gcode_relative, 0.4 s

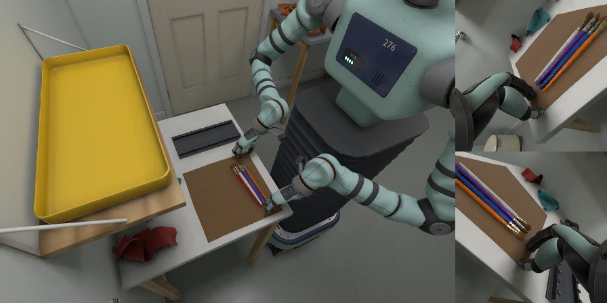R 348 -89 15, 2 0 -100, 100 0 2, 24, tips 12 21 104, 17 57 105, 3 58 105. L 347 136 16, 3 0 -100, -100 -1 -3, 24, tips 13 -21 105, 18 -57 105, 4 -58 105. Base. Camera 626 338 709, -26 -54 -80, -92 40 3

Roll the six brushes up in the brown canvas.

T1 G91 G1 X-0.2 Y0.1 Z-2.1
T2 G91 G1 X-0.4 Y0.0 Z-4.3 A0.0 B0.0 C0.0 S23.7
